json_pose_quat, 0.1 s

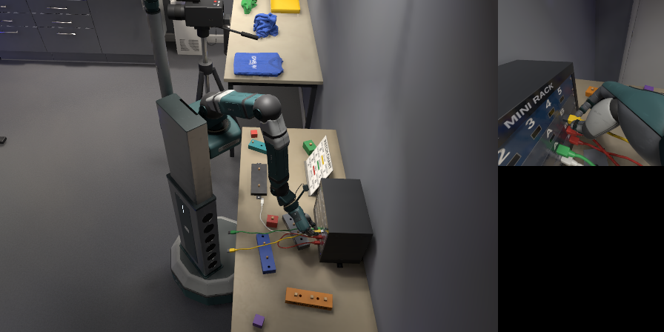R 148 -579 141, 56 -42 -71, -63 -78 -3, 1, tips 15 35 123, 16 57 125, 7 45 63. Base. Camera -614 -1062 1423, 44 53 -73, 78 -62 2
{"arm": {"position": [0.148, -0.579, 0.141], "rotation": [0.110, 0.871, -0.313, 0.361], "gripper": 0.001, "thumb": [0.015, 0.035, 0.123], "index": [0.016, 0.057, 0.125], "middle": [0.007, 0.045, 0.063]}, "base": [0.000, 0.000, 0.000]}

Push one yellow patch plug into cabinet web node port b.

{"arm": {"position": [0.149, -0.579, 0.140], "rotation": [0.111, 0.871, -0.314, 0.361], "gripper": 0.000, "thumb": [0.019, 0.063, 0.110], "index": [0.022, 0.028, 0.110]}}
